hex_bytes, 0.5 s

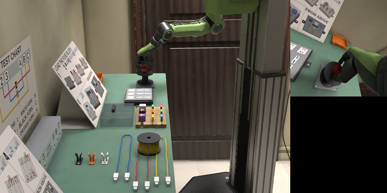R -16 633 1974, 1 100 0, -96 0 28, 18, tips 13 23 125, 17 69 126, 6 44 70, -10 41 62. Base. Camera 1527, -1 37 93, 100 2 0

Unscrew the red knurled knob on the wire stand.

800800800800800800FFF79D8598108627C8804800800800800800800800800800
